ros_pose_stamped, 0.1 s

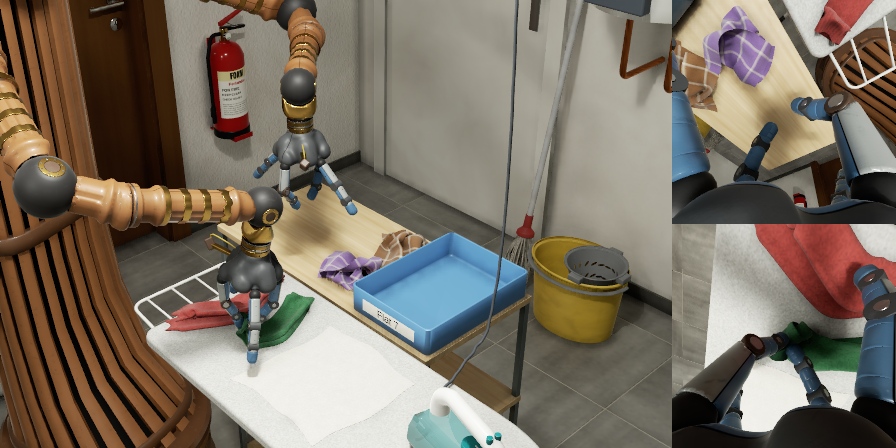R 631 -138 935, -18 -10 -98, 70 69 -20, 1, tips 0 -4 179, 116 0 177, 0 16 176, -115 0 177. L 568 216 1038, 0 0 -100, -15 -99 0, 34, tips 0 27 179, 146 0 157, 0 -27 179, -146 0 158. Base. Camera 1616 -1399 2124, -44 74 -52, 87 50 -2
right_pose: {position: {x: 0.6315, y: -0.1379, z: 0.9347}, orientation: {x: -0.386, y: -0.917, z: 0.083, w: 0.062}}
right_gripper: {position: 0.0008}
right_thumb: {thumb_x: 0.0000, thumb_y: -0.0043, thumb_z: 0.1785}
right_index: {index_x: 0.1157, index_y: 0.0000, index_z: 0.1767}
right_middle: {middle_x: 0.0005, middle_y: 0.0161, middle_z: 0.1762}
right_ring: {ring_x: -0.1152, ring_y: 0.0000, ring_z: 0.1772}
left_pose: {position: {x: 0.5677, y: 0.2164, z: 1.0377}, orientation: {x: -0.997, y: 0.077, z: 0.000, w: 0.002}}
left_gripper: {position: 0.0339}
left_thumb: {thumb_x: 0.0000, thumb_y: 0.0267, thumb_z: 0.1787}
left_index: {index_x: 0.1460, index_y: 0.0000, index_z: 0.1575}
left_middle: {middle_x: -0.0003, middle_y: -0.0268, middle_z: 0.1793}
left_ring: {ring_x: -0.1457, ring_y: 0.0000, ring_z: 0.1577}
base: {forward: 0.0000, left: 0.0000, turn_left: 0.000}

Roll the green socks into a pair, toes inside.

right_pose: {position: {x: 0.6359, y: -0.1318, z: 0.9363}, orientation: {x: -0.369, y: -0.915, z: 0.142, w: 0.077}}
right_gripper: {position: 0.0000}
right_thumb: {thumb_x: 0.0000, thumb_y: 0.0199, thumb_z: 0.1618}
right_index: {index_x: 0.1154, index_y: 0.0000, index_z: 0.1769}
right_middle: {middle_x: 0.0004, middle_y: -0.0136, middle_z: 0.1561}
right_ring: {ring_x: -0.1150, ring_y: 0.0000, ring_z: 0.1773}
left_pose: {position: {x: 0.5682, y: 0.2170, z: 1.0374}, orientation: {x: -0.997, y: 0.077, z: 0.000, w: 0.002}}
left_gripper: {position: 0.0342}
left_index: {index_x: 0.1464, index_y: 0.0000, index_z: 0.1574}
left_middle: {middle_x: -0.0003, middle_y: -0.0267, middle_z: 0.1793}
left_ring: {ring_x: -0.1460, ring_y: 0.0000, ring_z: 0.1574}
base: {forward: 0.0002, left: -0.0001, turn_left: 0.000}
